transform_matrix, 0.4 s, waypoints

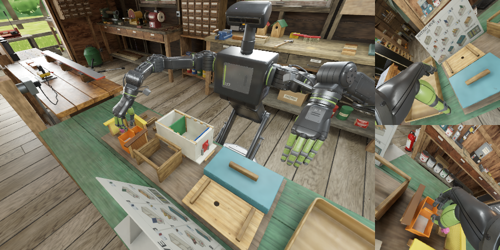R 629 -277 140, 1 0 -100, 100 -1 1, 20, tips 15 29 124, 24 64 126, 6 64 126, -10 40 66, -22 39 59. L 451 365 252, 0 0 -100, -100 1 0, 96, tips 15 12 123, 21 -106 124, 4 -106 125, -13 -107 122, -28 -104 102. Base. Camera 917 359 646, -58 -51 -63, -64 77 -4
right matrix: 0.015 1.000 0.008 0.629 1.000 -0.015 0.002 -0.277 0.002 0.008 -1.000 0.140; gripper: 0.020; thumb: 0.015 0.029 0.124; index: 0.024 0.064 0.126; middle: 0.006 0.064 0.126; ring: -0.010 0.040 0.066; little: -0.022 0.039 0.059
left matrix: -0.008 -1.000 -0.002 0.451 -1.000 0.008 -0.001 0.365 0.001 0.002 -1.000 0.252; gripper: 0.096; thumb: 0.015 0.012 0.123; index: 0.021 -0.106 0.124; middle: 0.004 -0.106 0.125; ring: -0.013 -0.107 0.122; little: -0.028 -0.104 0.102
base: 0.000 0.000 0.000

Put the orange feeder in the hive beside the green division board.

right matrix: 0.001 1.000 0.004 0.628 1.000 -0.001 0.003 -0.277 0.003 0.004 -1.000 0.113; gripper: 0.019; thumb: 0.015 0.030 0.124; little: -0.021 0.039 0.059
